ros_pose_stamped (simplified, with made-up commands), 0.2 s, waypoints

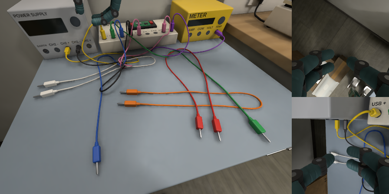R 533 30 139, 5 66 -75, 7 -76 -65, 18, tips 0 -18 145, 12 18 147, -12 17 147. L 449 424 239, 13 31 -94, 53 -82 -20, 18, tips 0 18 146, 12 -18 147, -12 -17 147. Base. Head -15 52. Camera 181 -19 234, 59 -15 -79, -25 -97 0
right_pose: {position: {x: 0.5328, y: 0.0301, z: 0.1386}, orientation: {x: -0.936, y: -0.024, z: -0.035, w: 0.349}}
right_gripper: {position: 0.0180}
right_thumb: {thumb_x: 0.0000, thumb_y: -0.0177, thumb_z: 0.1454}
right_index: {index_x: 0.0115, index_y: 0.0179, index_z: 0.1466}
right_middle: {middle_x: -0.0115, middle_y: 0.0169, middle_z: 0.1467}
left_pose: {position: {x: 0.4491, y: 0.4241, z: 0.2394}, orientation: {x: -0.948, y: -0.266, z: -0.108, w: 0.134}}
left_gripper: {position: 0.0184}
left_thumb: {thumb_x: 0.0000, thumb_y: 0.0183, thumb_z: 0.1459}
left_index: {index_x: 0.0115, index_y: -0.0175, index_z: 0.1470}
left_middle: {middle_x: -0.0115, middle_y: -0.0169, middle_z: 0.1465}
base: {forward: 0.0000, left: 0.0000, turn_left: 0.000}
head: {pan: -0.254, tilt: 0.913}

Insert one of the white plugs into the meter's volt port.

right_pose: {position: {x: 0.5088, y: 0.0580, z: 0.1386}, orientation: {x: -0.916, y: -0.196, z: -0.088, w: 0.340}}
right_gripper: {position: 0.0189}
right_thumb: {thumb_x: 0.0000, thumb_y: -0.0190, thumb_z: 0.1454}
right_index: {index_x: 0.0115, index_y: 0.0173, index_z: 0.1471}
right_middle: {middle_x: -0.0115, middle_y: 0.0171, middle_z: 0.1461}
left_gripper: {position: 0.0182}
left_thumb: {thumb_x: 0.0000, thumb_y: 0.0181, thumb_z: 0.1459}
left_index: {index_x: 0.0115, index_y: -0.0182, index_z: 0.1469}
left_middle: {middle_x: -0.0115, middle_y: -0.0168, middle_z: 0.1466}
head: {pan: -0.251, tilt: 0.912}
